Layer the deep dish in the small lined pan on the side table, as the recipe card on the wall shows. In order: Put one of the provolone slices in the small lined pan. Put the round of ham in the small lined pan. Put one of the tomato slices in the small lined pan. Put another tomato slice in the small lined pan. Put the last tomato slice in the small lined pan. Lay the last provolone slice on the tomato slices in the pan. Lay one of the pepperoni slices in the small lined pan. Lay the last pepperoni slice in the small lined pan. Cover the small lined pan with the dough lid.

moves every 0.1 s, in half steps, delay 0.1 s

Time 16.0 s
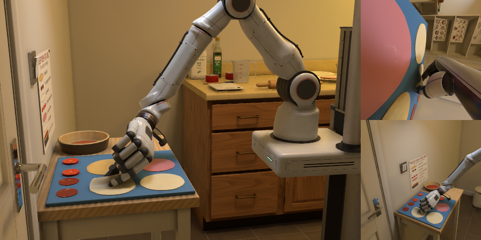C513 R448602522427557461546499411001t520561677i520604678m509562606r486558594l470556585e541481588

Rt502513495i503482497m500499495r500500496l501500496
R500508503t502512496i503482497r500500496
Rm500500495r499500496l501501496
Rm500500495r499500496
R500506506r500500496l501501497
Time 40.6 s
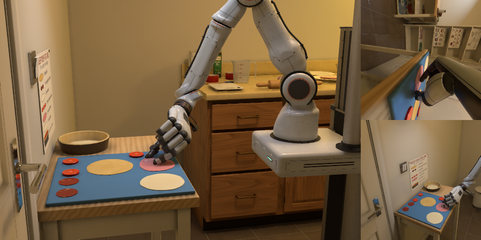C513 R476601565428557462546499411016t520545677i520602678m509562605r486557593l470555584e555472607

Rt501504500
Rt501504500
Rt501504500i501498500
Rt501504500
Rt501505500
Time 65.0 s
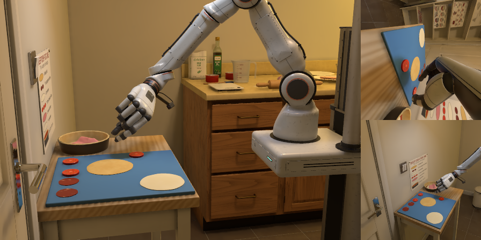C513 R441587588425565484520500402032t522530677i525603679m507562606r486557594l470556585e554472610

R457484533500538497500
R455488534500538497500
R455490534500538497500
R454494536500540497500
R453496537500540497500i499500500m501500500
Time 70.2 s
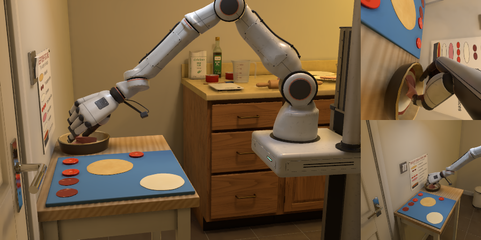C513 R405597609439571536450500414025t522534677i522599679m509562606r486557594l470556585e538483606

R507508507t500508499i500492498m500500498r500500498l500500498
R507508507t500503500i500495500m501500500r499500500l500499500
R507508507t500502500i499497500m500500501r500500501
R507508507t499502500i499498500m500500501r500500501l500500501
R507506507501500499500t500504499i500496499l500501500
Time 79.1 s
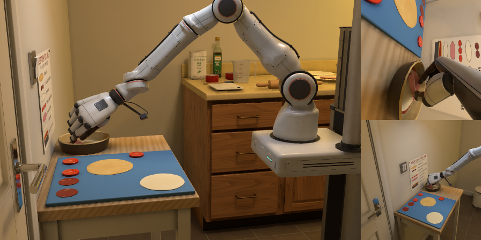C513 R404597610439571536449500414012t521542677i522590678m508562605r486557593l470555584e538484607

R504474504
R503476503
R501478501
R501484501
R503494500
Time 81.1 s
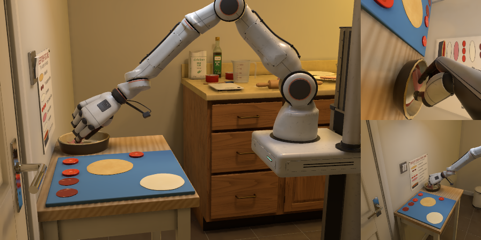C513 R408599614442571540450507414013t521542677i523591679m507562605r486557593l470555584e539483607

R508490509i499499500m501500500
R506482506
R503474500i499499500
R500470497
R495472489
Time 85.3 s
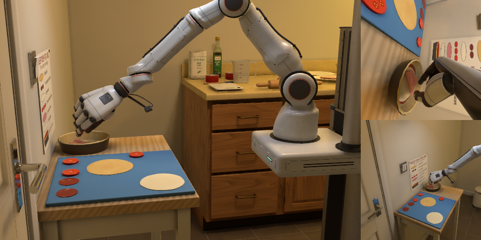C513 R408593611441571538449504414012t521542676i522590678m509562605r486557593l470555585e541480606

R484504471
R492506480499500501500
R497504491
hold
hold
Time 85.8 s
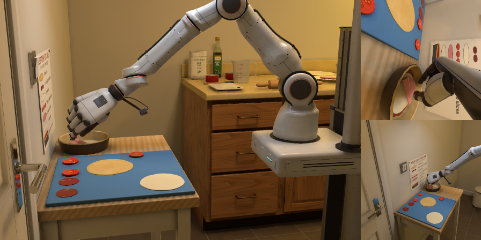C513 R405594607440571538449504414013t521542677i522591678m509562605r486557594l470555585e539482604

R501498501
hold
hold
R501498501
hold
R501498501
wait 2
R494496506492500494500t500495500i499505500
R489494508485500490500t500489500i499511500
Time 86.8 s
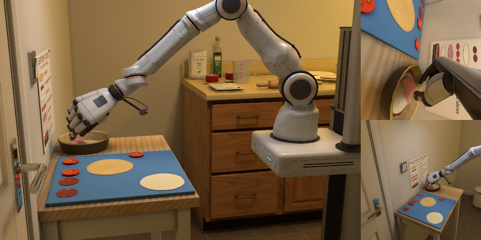C513 R405594607441571537449503414013t521542677i522591678m509562605r486557594l470555585e539482605

R487498510489500491500t500484500i500516500
R490504507496500496500t500487500i500513500
R493506504
R497508506
R503512506i500501500
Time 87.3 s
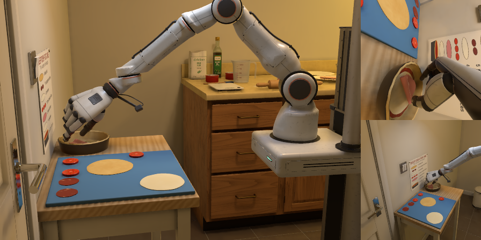C513 R402595608445577533449500414039t521525677i521608678m509562605r486557594l470555585e536485607

R504514507
R506514506
R506514506
R506512506
R506510506
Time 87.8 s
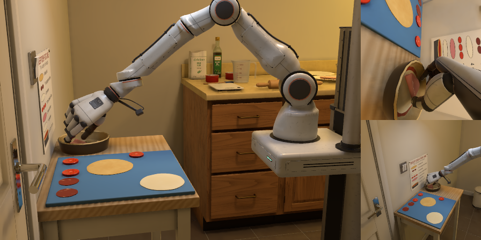C513 R402600610445577533449500414040t521524677i521609678m509562605r486557594l470555585e534487608

R504506504
R504502504
R504500502
hold
hold
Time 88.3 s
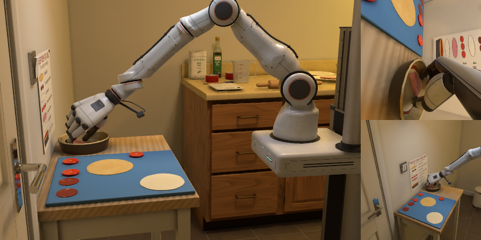C513 R403601611445577533449500414040t521524677i521609678m509562605r486557594l470555585e534487608

hold
Rt500506500i500496500
R503498500t500512500i500490500
R504496502t500513500i500488500
R506494500t500511500i500488500
R504490499t500504499i500496499l500500499
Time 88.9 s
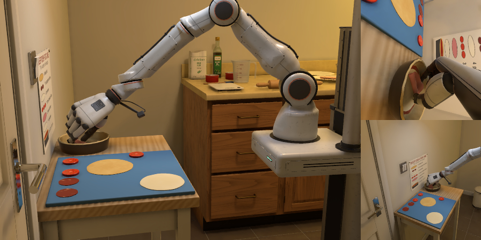C513 R403601611445577533449500414020t521538677i522597678m509562605r486557594l470555585e535487608

R503486497t501509498i501490498m500500496r500501497l500501497
R503484500t502515496i502486496r500500496l501501496
R503484500t501514497m500500495r500500496l501501496
R501488499i501492498m500500495r500500496l501501496
R502490496r500500496l501501497
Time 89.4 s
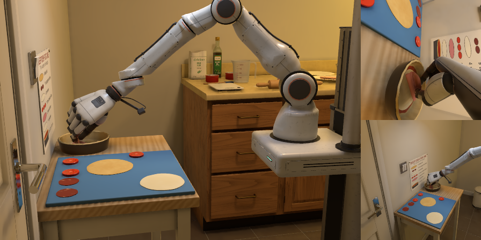C513 R404598611445577533449500414000t522554673i524581674m509562599r486557589l470557580e536485608

Rt499487504i498511504m500499505r500500503l500498504
Rm499500508r499500507l500499506
Rr499501505
Rt500496500r500500503l500500502
Rr500500501
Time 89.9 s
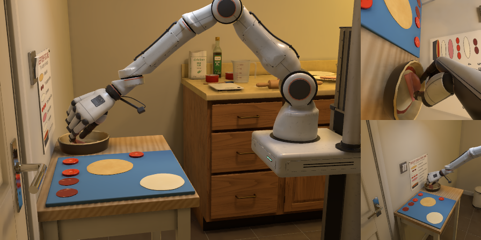C513 R404597610445577533449500414014t521541677i522592678m509562605r486557593l470556584e536485608

Rt500506500i500497500
R504498502t500506500i500492500
R507500502t500507500
R508500503t500504499i500495499r500500499
R507500504t500501500i500498500r500500499
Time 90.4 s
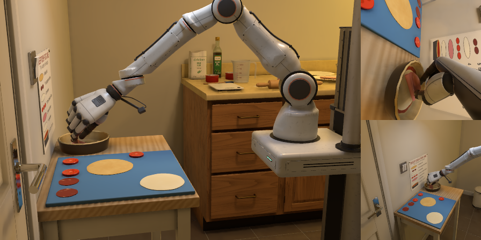C513 R405597611445577533449500414004t522548676i522585678m509562605r486557594l470555585e537485608

R507498504t500501500i500499500r501500500
R507500504t500504499i501495499m500500499r500500499l501500499
R506500506t500501500i500498500m500500501r500500501l501500500
R504500504t500501500i500499500m501500500r499500500
R504500502t500505499i500495499m500500498r500500498l500500498
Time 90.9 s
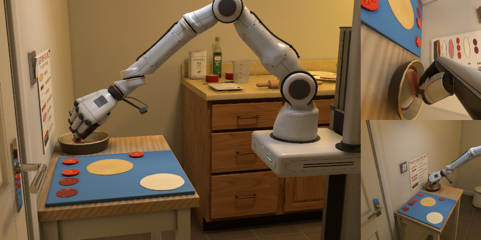C513 R406598612445577533449500414001t522550676i523582678m509562606r486557594l470555584e537484608

Rt500502500i500499500m499500500r500500501l500500501
R501498501t500503499i501496499m500500499r500500499l500500499
Rt500507498i501492497m500500496r500501497l500501497
Rt501510497i502489496r500500496l501501496
Rm500500495r500500496l501501496
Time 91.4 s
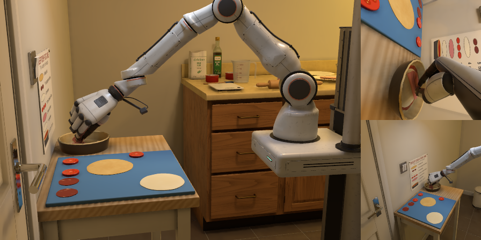C513 R406598612445577533449500414000t522555675i523576677m509562601r486557590l470556581e537484608

Rt500507498i501493498m500500496r500500496l501501497
Rt500506498m500500496r500500496l501501497
Rt500508497i501492497m500500496r500501496l500501497
R503500500t501510497i502490497m500500496r500501496l500501497
Ri502490496m500500496r500501496l500501497
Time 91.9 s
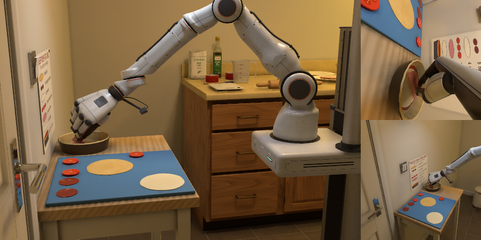C513 R406598612445577533449500414000t522555675i524576677m509562595r486558584l470558576e537484608

Rm500500496r499501496l500501497
Rt501511497i502489496m500501496r499501497
Rr499502498l500501498
Rm500501498
R503490500r500502499
R504482502t500511496i501488496r500502499
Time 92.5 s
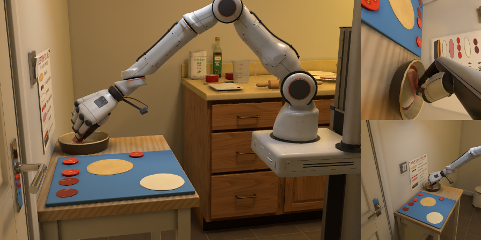C513 R406598612445577533449500414000t522556676i524576677m509564590r486560580l469560572e537484608

R507474504
R511472509
R515472513t501512496
R519478517
R522492520
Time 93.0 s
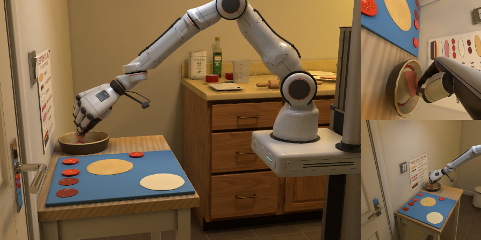C513 R408592614444576533449500414000t522555676i523575677m509564589r486561579l469560572e542480609

R522506523
R522516523
R521520522499500501500
R521522516494500503500
R517522514490500504500
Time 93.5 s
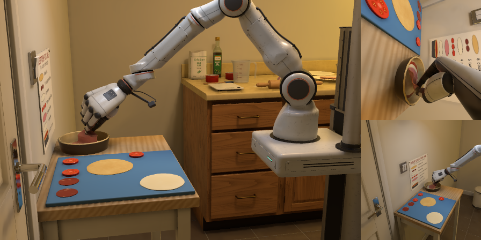C513 R414595620444576532449499414000t522555676i523575677m509564589r486561579l469560572e543480612

R514520514490500504500
R511516512493500504500
R507506507496500504500
R504502502
hold
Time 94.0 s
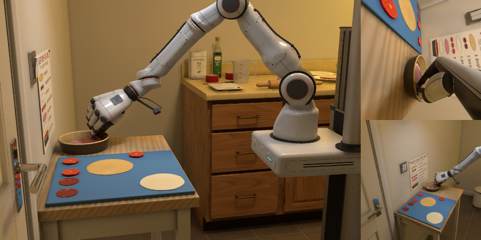C513 R416599623441576527450491414000t522555676i523575677m509564589r486561579l469560572e542481615

Rt500508498i501493498
Rt500504499i500496499
Rt501505499
Rl501500501
R501500499m500500501r500500501
hold
Ri501495498
Rt501507498i501493498
Rt501508497i502492497m500500499r499500499
R501498499500500500500t501506498i501494498m500500501r500499501l501499501
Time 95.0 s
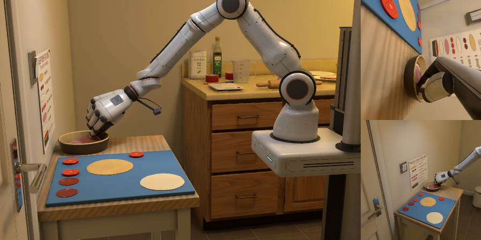C513 R416599622441576527450491414000t521555676i523576678m509564590r486561580l469560573e542481614

R501498499501500499500t500501499i500500499m500500503r500500504l502497504
R500498497506500497500t500495500i499507500m500499508r500495508l501497509
R499498496507500496500t500493501i499508501m500498512r500497510l500498506
R499496496506500497500t500493501i499508501r500499504
Rt500495501i499504500m500499507r500500503l500500502
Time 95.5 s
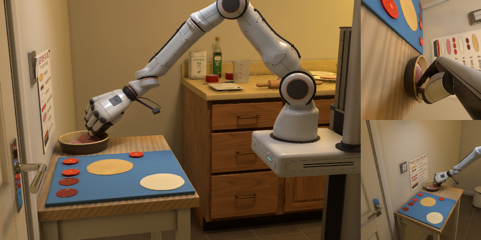C513 R416599621443577530450496414000t521551676i523582678m509562600r486557590l470556581e542481613

Rt500496501m500500503r500500503l500500502
Rm500500502l500500503
Rr500500502
Ri500500501r500500501l501500502
Rl501499501
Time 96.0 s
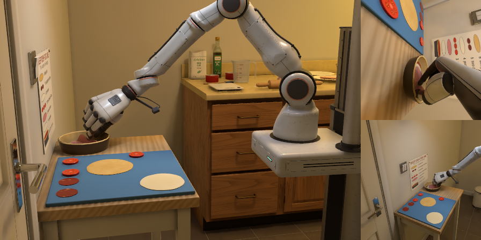C513 R415599621443577530450497414004t521548677i522585678m509562605r486557594l470556584e542481613

Rt501497500i500501500
R501492499501500499500t501490501i499507500
R500482497506500497500t501483500i499512500
R496470493t500482500i499511500
R493464490t500486499
R489470483501502499500t500491500
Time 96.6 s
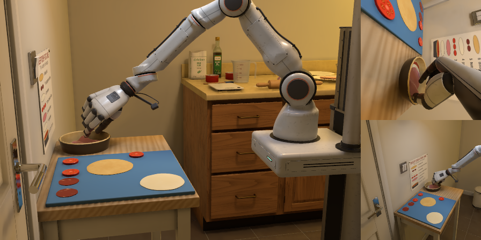C513 R414594620444576532450499414028t522530676i522596678m509562605r486557594l470555584e544479611

R482480476503502497500t500503500
R479494473504500499500t500507500i500501500
R479504476504500499500t500508500
R488508481
hold
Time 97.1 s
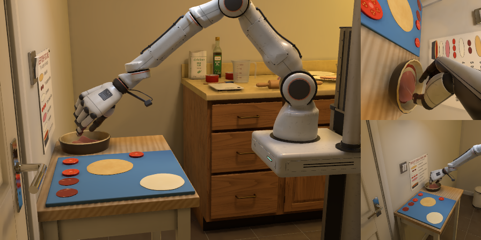C513 R409593614446577535449503414023t522535676i522597678m509562605r486557594l470555584e541480608

hold
hold
R500500503
R494510508497500503500
R487520512494500503500
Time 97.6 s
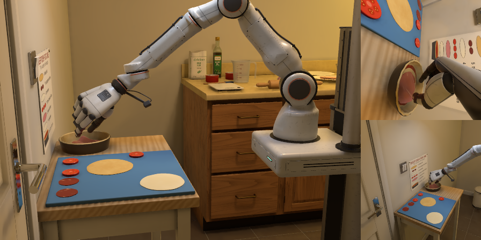C513 R409594615446577534449502414023t522536676i522597678m509562605r486557594l470555584e541481608

R487526512
R489526508
R496524504
R499516501
R501510499
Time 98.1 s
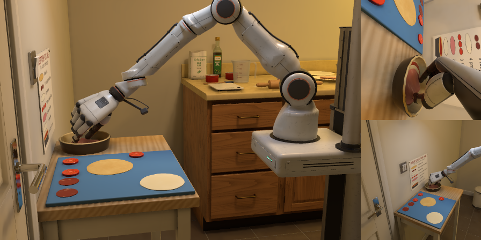C513 R406601617445577533449500414023t522536676i522597678m509562605r486557594l470555584e536486610

Rt500502500i500497500
R499502496t500506499i501493499m500500496r500501497l500501497
R499500493t500511498i501489498m500499495r500500496l501501496
R497500489t500508498i500492498m500500495r500500496
R497498489t500503500i500497500m500500495r500500496l501501496
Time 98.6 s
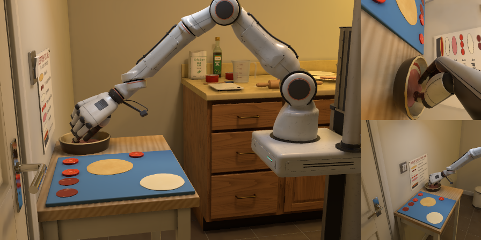C513 R405602615445577533449500414009t521544675i522588676m509561600r486557590l470556581e535486610

R496498490t500498501m500500495r500500496
R497498491i499502501m500500496r500501496l500501497
R499498493m500501498
R500496497m499501501r499501500l500500501
R500488500m499500503r499501502l500499502
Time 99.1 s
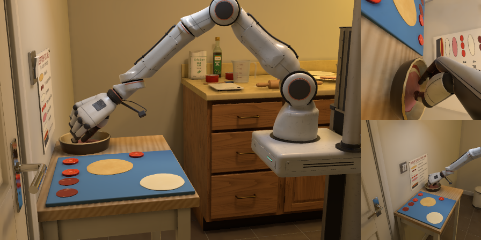C513 R404601613445577533449500414012t521542676i522589677m509562596r486558586l470557577e535486609

R501478501m500500504r500500503l500499503
R503466500m500500504r500500503
R506462500t500493501i500507501m500500507r500499506l501499505
R503474500m500499505r500498504l501499504
Ri500506500m500500503r500500503
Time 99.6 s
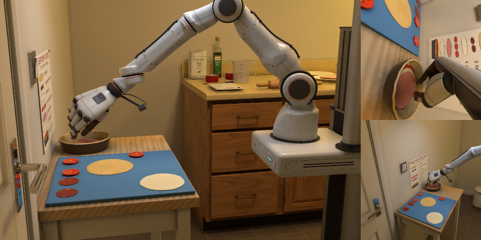C513 R405594613445577533449500414020t521537677i522595678m509561604r486557592l470556583e538484608

R501498501499500501500m500501502r500500501l500500501
R503498500
Rr500500501
R503494500500498500500t500504500i499498500
R503474500501494501500t500506500i499496500
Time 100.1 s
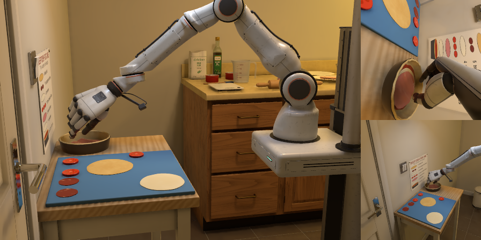C513 R405594613444577532449500414022t521536677i522597678m509562605r486557594l469555584e538484609

R509454497501488504500i500496500
R536446480501480504500t500503500i500495500
R562456463501472504500i500499500m499500499r500500499
R570476455500466506500i500499500l501500499
R572498456500464506500i500499500m499500500r499500500l501500500
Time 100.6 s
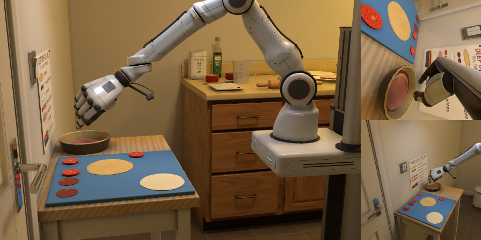C513 R415583606435573520469499405015t521541677i522593678m509562605r486557593l470555584e548476608

R567508458500464506500t500501500m500500499r500500499l500500499
R564508460500462506500i500498500m500500501r500500501l500500501
R562508463500460506500
R557508464500462506500
R557508464500464506500
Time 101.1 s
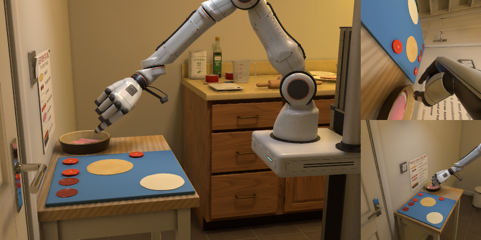C513 R431585594427568497502498400013t521542677i522591678m509562605r486557594l470555585e552473610

R559508463500462506500m499500500
R560510462500462506500
R560512462501462507500
R563520459503462506500i501500500
R563524459501466504500
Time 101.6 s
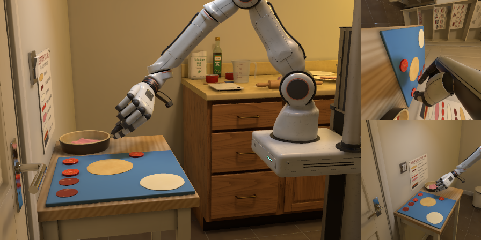C513 R447587583427563473536502407013t521542677i522591678m508562605r486557594l470555585e553473610

R550522466500474503500m499500500
R534518478499484501500
R517510489
Ri501500500m499500500
hold
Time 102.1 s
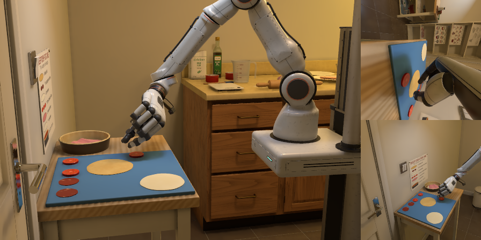C513 R455591577430561464548502412013t521542677i524590678m507562606r486557594l470555585e552474610

Rm499500500
R500502500i501501500m499500500
R503520500
R504540499m499500500
R507546499
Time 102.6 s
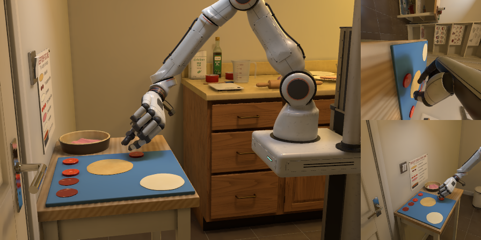C513 R455596577430562463548502412013t521542677i526590678m506562606r486557594l470555585e549475611

R511538500m499499500
R520522506i501500500
R532508511500498500500m499500500
R548506512501494499500i500501501
R559508513501488499500i498502501m500500499
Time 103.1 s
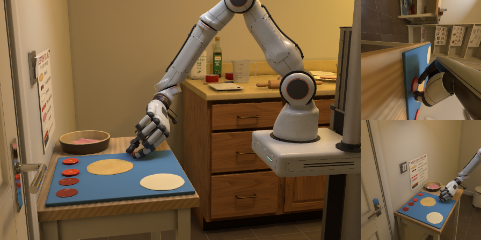C513 R461600578430561462549501413012t521542677i526589678m505562606r486557594l470555585e549476612

R568508516503480497500i497503501m501500500
R570506521503472497500i497503501
R562504524503464497500i497503501m501500500
R549504522503462497500i496502500
R535504522501462499500
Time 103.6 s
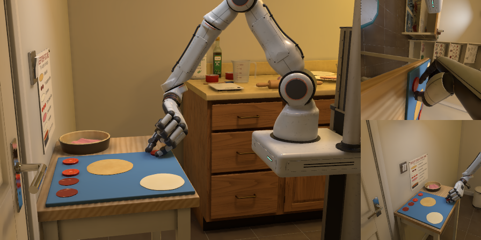C513 R478601583442561445570502428013t521542677i522592679m507561605r486557594l470555585e550476616

R529502525501464499500t501499500i497500499
R525502529503474497500m500501501
R522502529503484497500i497499499m501500501
R518502524501490499500m501500500
R514502517t502500499
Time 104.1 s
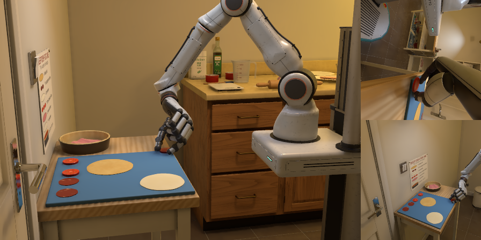C513 R484601589455561434583502445014t520541677i521592678m508561606r486557594l470555585e546479620

R508502509
Rt503501499i497499499
Rt502500500i499498499
Rt501500501i500498500m500500499r500500499l501500499
Rm500500498r500500498l501500498
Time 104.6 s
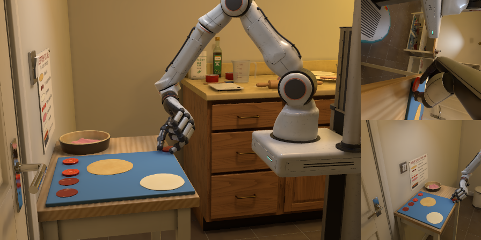C513 R485601590456561434584501445014t521541676i521592678m509562605r486557594l470555585e546479620

R501500501
R504502507t500501500i500498500r500501498
R507502513m500500499
hold
R504502504t501501500i500497499
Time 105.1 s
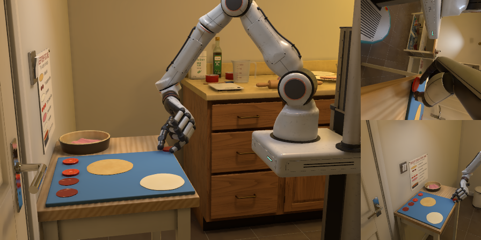C513 R486601591456561434584501445013t520542677i521591679m509562603r486558591l470556583e547479621

hold
hold
hold
Ri500499500m500500501
Rt501497500i500503500r500500501
Rt501489500i500511500m500500502r500500502l500500501
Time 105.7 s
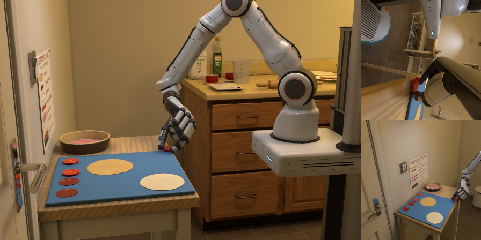C513 R486601591456561434584501445012t520542677i521590678m509561603r486558591l470556583e547479621

Rt501484500i500516500m500500502l500500502
Ri500517500
Ri500514500
Ri500505500
Ri500500501
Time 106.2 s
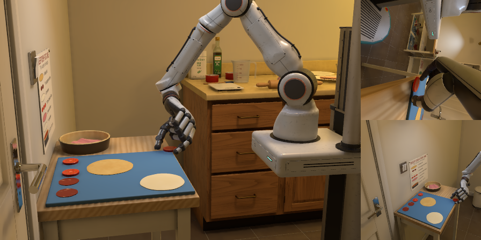C513 R486601592456561434584501445038t521526677i521609678m509561605r486558593l470555585e547479621

Ri500498500
Ri500498500
hold
R500496500
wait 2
R504498502
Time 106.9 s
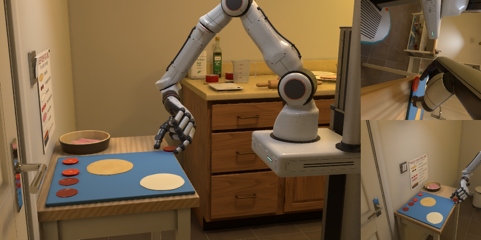C513 R486601592456561435584502445038t521526677i521608678m509561605r486558593l470555585e547479621

R507500510500494500500
R510500519500486500500
R508502523500484500500
R507504521500486500500
R507510513499490499500
